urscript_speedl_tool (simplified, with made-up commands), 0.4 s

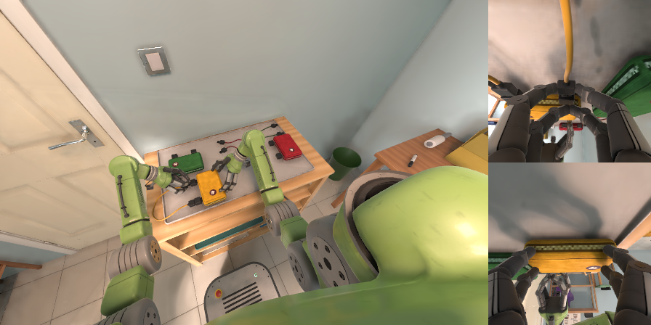R -111 647 406, -59 77 -25, 40 0 -92, 103, tips 19 -60 146, 18 59 147, -18 59 146, -18 -59 146. L -274 657 397, 55 80 24, -40 0 92, 21, tips 19 13 146, 18 -24 147, -18 -4 143, -18 5 143. Base. Head -22 52. Camera 701, 0 79 62, 100 0 0

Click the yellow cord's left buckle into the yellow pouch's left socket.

right: speedl(in_tool([-0.012, 0.001, 0.010, -0.03, -0.01, -0.03]), a=5)
right: rq_move(46)
right: set_thumb([0.000, 0.000, 0.000])
right: set_index([0.000, 0.000, 0.000])
right: set_middle([0.000, 0.000, 0.000])
right: set_ring([0.000, 0.000, 0.000])
left: speedl(in_tool([-0.024, 0.001, 0.021, 0.00, -0.01, 0.00]), a=5)
left: rq_move(243)
left: set_thumb([0.000, 0.000, 0.000])
left: set_index([0.000, 0.000, 0.000])
left: set_middle([0.000, 0.000, 0.000])
left: set_ring([0.000, 0.000, 0.000])
set_base([0.000, 0.000, 0.000])
set_head([0.00, 0.00])
